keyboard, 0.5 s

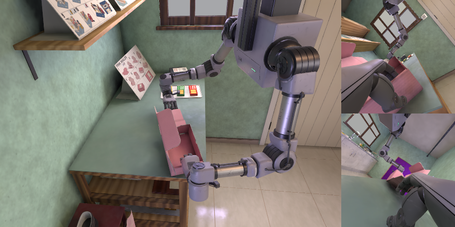R -7 802 1107, 12 79 -61, 15 -62 -77, 63, tips 15 8 124, 24 85 125, 5 86 125, -14 85 121, -36 86 110. L 71 804 699, -7 83 55, 6 56 -83, 33, tips 15 -22 124, 23 -70 125, 5 -69 125, -13 -69 121, -33 -69 109. Base. Camera 1653, -2 58 81, 100 4 0

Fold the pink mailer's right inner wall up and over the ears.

R> middle 0 0 1 L> d1 f5 w2 k11 q2 l2 z11 thumb 0 5 0 index 1 -6 0 middle 0 -7 0 ring -1 -6 0 little -1 -5 0
